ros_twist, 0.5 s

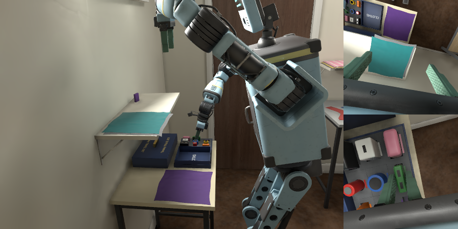R 370 -353 44, 31 0 -95, -1 -100 0, 20. L 417 116 656, 0 0 -100, 0 100 0, 110. Base. Camera 230 1091 751, 18 -92 -35, -98 -17 -8

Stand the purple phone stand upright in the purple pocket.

right_twist: {linear: {x: 0.000, y: 0.000, z: 0.046}, angular: {x: 0.00, y: 0.00, z: 0.00}}
right_gripper: {position: 0.020}
left_twist: {linear: {x: 0.000, y: 0.000, z: 0.000}, angular: {x: 0.00, y: 0.00, z: 0.00}}
left_gripper: {position: 0.110}
cmd_vel: {linear: {x: 0.000, y: 0.000}, angular: {z: 0.000}}
